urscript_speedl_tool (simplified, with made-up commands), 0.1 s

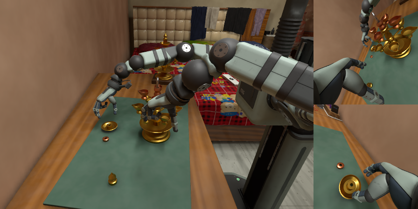R -207 470 726, 12 97 -23, -91 1 -41, 57, tips 13 6 104, 20 76 105, 5 75 105, -8 34 55. L 20 333 472, 0 100 0, 83 0 -55, 81, tips 12 10 103, 20 -89 104, 5 -90 105, -8 -34 55. Base. Camera 547, 1 50 87, 100 -2 0

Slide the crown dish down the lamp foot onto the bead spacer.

right: speedl(in_tool([0.004, -0.003, 0.038, 0.00, 0.00, 0.00]), a=5)
right: rq_move(126)
right: set_thumb([0.000, 0.019, 0.000])
right: set_index([0.000, -0.040, -0.001])
right: set_middle([0.000, -0.033, 0.000])
right: set_ring([0.000, 0.000, 0.000])
left: speedl(in_tool([0.000, 0.000, 0.000, 0.00, 0.00, 0.00]), a=5)
left: rq_move(0)
left: set_thumb([0.000, 0.000, 0.000])
left: set_index([0.000, 0.000, 0.000])
left: set_middle([0.000, 0.000, 0.000])
left: set_ring([0.000, 0.000, 0.000])
set_base([0.000, 0.000, 0.00])
